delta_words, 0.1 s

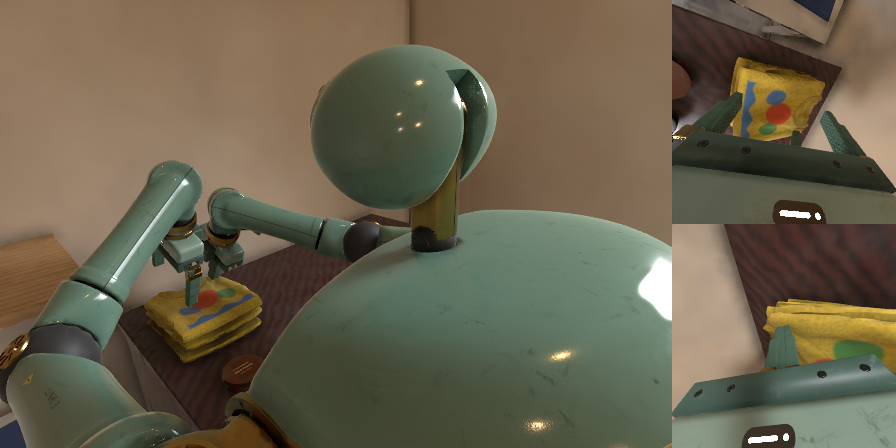R -314 404 810, -39 86 33, 66 51 -55, 0. L -325 326 640, -30 91 27, -68 -41 61, 110. Base. Camera 487, -2 35 94, 100 6 0

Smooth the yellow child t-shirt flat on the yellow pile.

R down 11 near 1 tipaway 0 open 1 L right 0 B500500500
